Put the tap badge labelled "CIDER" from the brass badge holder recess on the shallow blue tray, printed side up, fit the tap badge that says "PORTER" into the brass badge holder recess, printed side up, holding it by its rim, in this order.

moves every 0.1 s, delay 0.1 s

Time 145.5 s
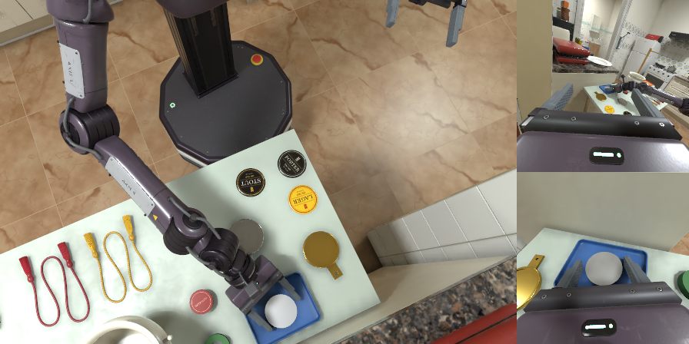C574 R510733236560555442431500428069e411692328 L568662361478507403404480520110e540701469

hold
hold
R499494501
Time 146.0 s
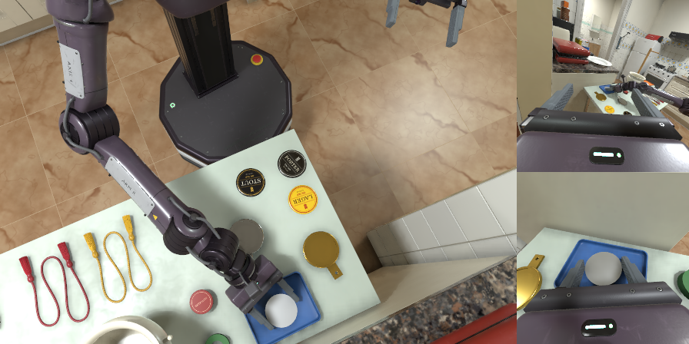C574 R510732237560556442430500428069e410692328 L568662361478507403404480520110e540701469

R499481499519517482500e512509508
R500483498525523477500e519513512
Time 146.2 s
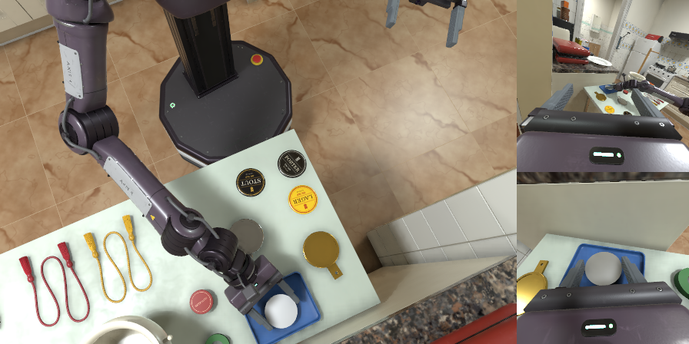C574 R509729236560556443425515436069e412694330 L568662361478507403404480520110e540701469

R500486497528526474500e523513513
R500489497528527473500e526512513
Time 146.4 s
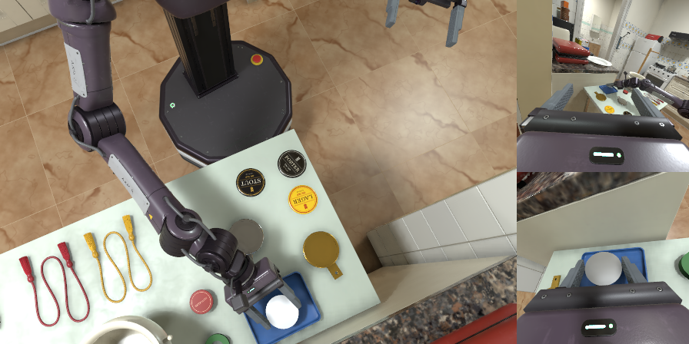C574 R509725236560556443420541456069e417697332 L568662361478507403404480520110e540701469

R500491497528527474500e528510513
R501493497528527474500e531509513
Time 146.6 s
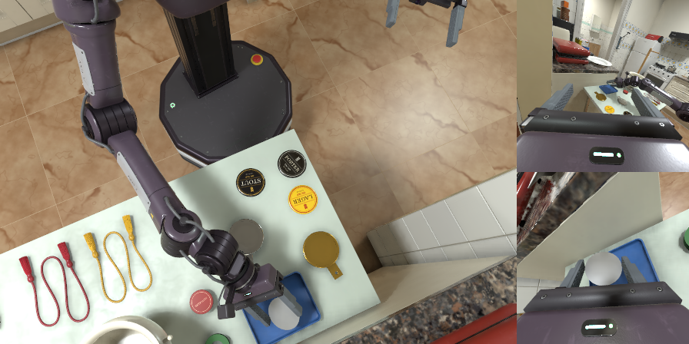C574 R510723235560557443424563484069e423699336 L568662361478507403404480520110e539701469

R502494497529528473500
R503496498529528473500
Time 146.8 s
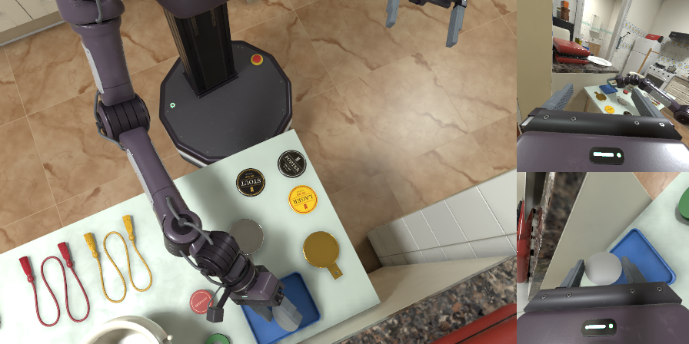C574 R510722234559557443439578514069e430701339 L568662361478507403404480520110e539701469

R503497498528527474500
R503500498528527474500
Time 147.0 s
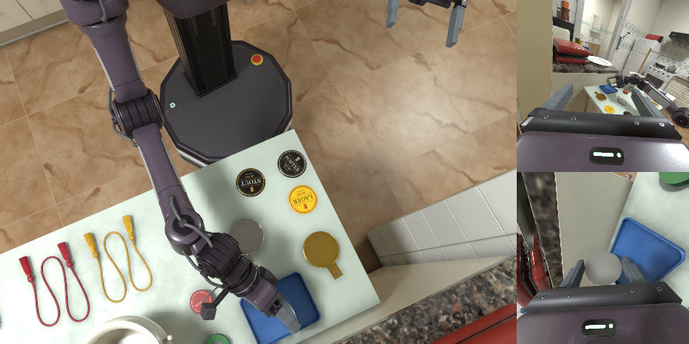C574 R511721233559558444461582543069e437702342 L568662361478507403404480520110e539701469

R503502499528528474500e535498514
R503504500528528474500
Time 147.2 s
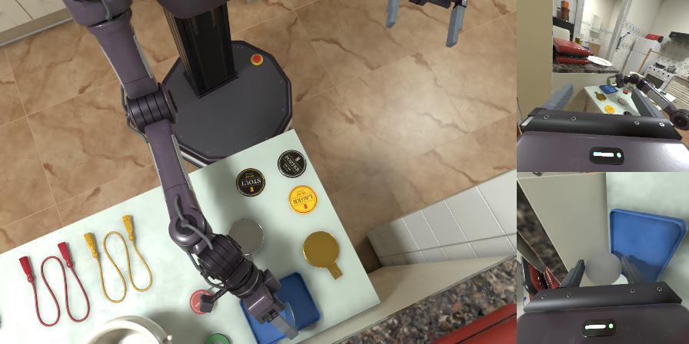C574 R512721233559558444489575566069e444701345 L568662361478507403404480520110e539701469

R503505500528528474500
R502506500527527475500
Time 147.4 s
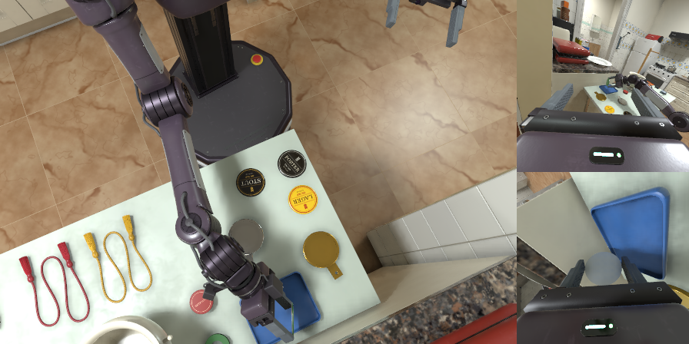C574 R513723233559559444518558580069e451700348 L569662361478507403404480520110e539701469

R502507501525525476500e519494507
R501508502521521480500e507497503
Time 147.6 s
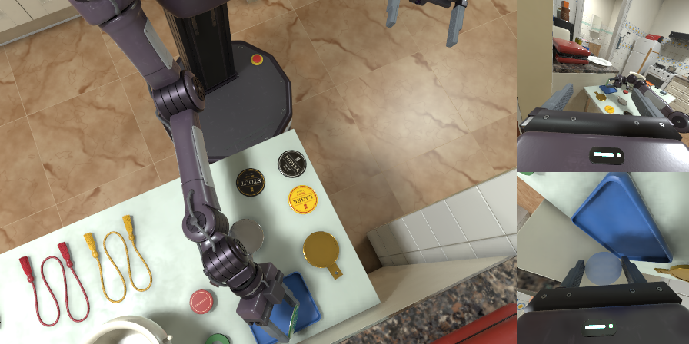C574 R513724233559559444544535583069e456699350 L569662361478507403404480520110e539701469

R499508502517517485500e500500500
R495510505516513492500e497501499
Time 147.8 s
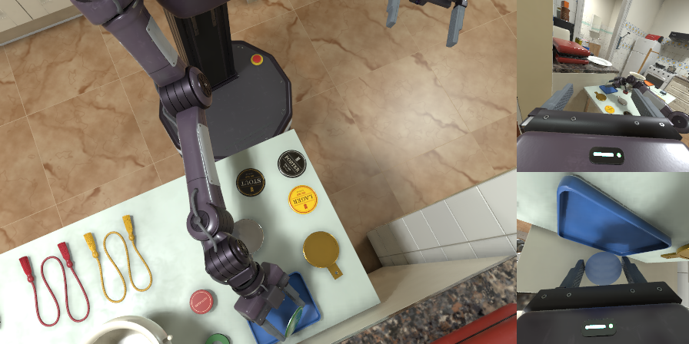C574 R514726233558559444559515579069e456699350 L569662361478507403404480520110e539701469

R491512509516510500500e497500497
R490510510516505508500
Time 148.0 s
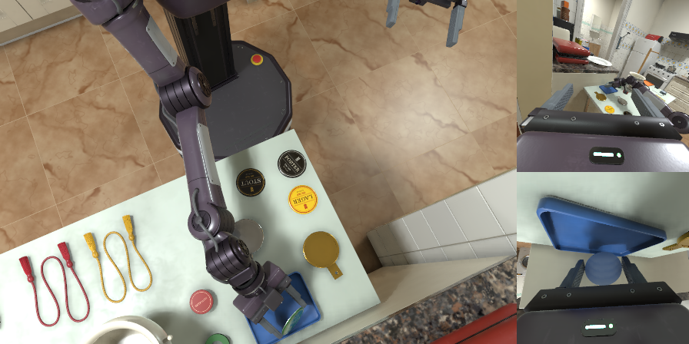C574 R513729234556564447567503574069e456699350 L569662361478507403404480520110e539701469

R491508509516501514500
R492508508517500517500
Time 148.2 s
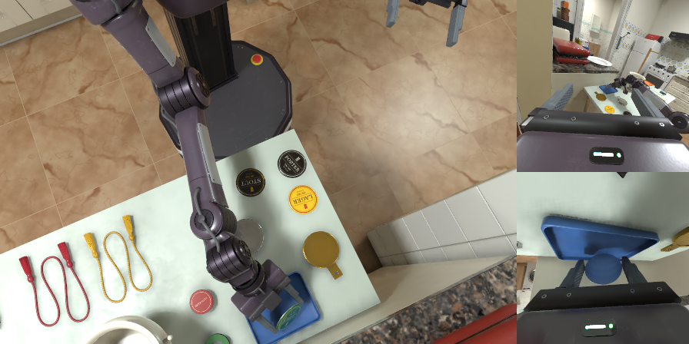C574 R511730237549573453569500572070e454698346 L568662361478507403404480520110e539701469

R493507506516500518505
R493506505516500517500
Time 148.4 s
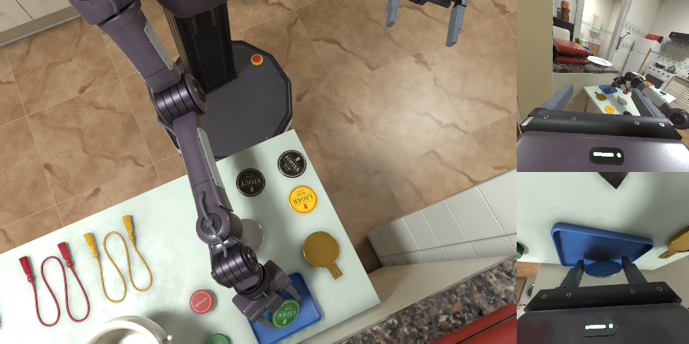C574 R509732238539584463569500572070e453695340 L569662361478507403404480520110e539701469

R494505505516500516500
R495503504514500514500
